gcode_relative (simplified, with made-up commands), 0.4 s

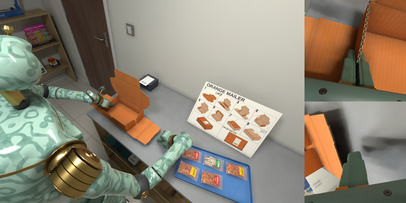R 468 -242 850, 1 71 -70, 0 -70 -71, 0. L 487 204 851, 65 -7 -76, -1 -100 9, 3. Base. Camera 62 -488 1657, 56 43 -71, 62 -78 2

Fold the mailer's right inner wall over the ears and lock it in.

T1 G91 G1 X0.3 Y2.7 Z-1.5 A0.4 B0.0 C0.1 S0.0
T2 G91 G1 X0.0 Y0.0 Z0.0 A0.0 B0.0 C0.0 S0.0
